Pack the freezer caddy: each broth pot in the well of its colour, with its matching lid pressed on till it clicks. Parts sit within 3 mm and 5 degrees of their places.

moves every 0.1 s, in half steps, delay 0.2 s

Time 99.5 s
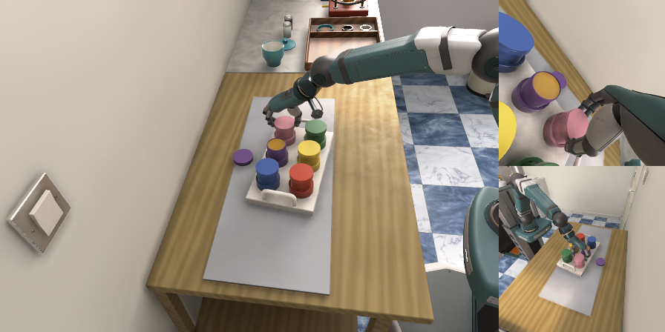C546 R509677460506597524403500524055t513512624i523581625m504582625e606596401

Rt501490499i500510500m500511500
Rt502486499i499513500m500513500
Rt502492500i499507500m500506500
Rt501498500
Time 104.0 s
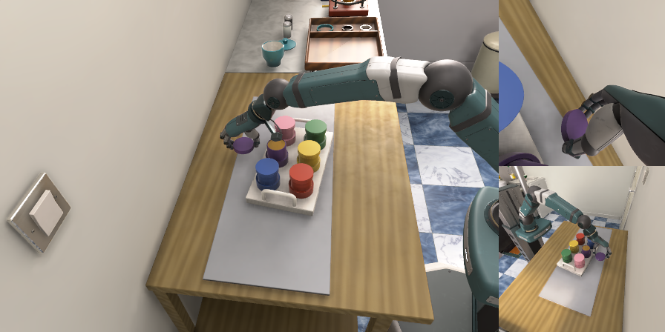C546 R478681447501596528400500504056t515509625i521580625m504581625e585611402

R582468471
R582486471
R568498476
R547500484499502499500
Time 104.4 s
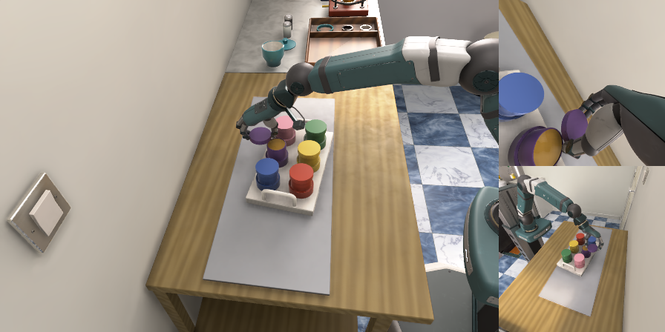C546 R493670441501596528400499505056t515509625i521580625m504581625e598599396

R527500491
hold
hold
hold
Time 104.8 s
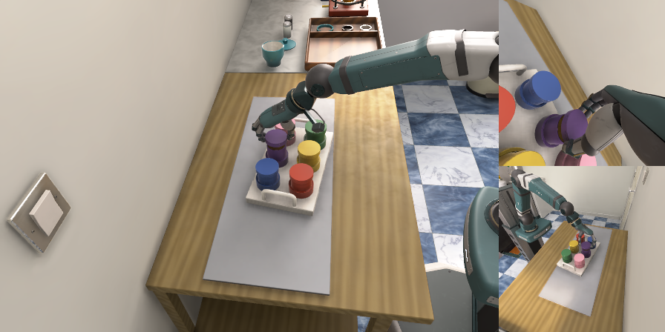C546 R502670438501596528400499506056t515509625i521580625m504581625e608593393

R500510500t501525496i500484497m501491498
R500520500t503538491i499475495m501487497
R499526499t503540490i499475495m501486497
R500524500t503541490i499473494m500484497
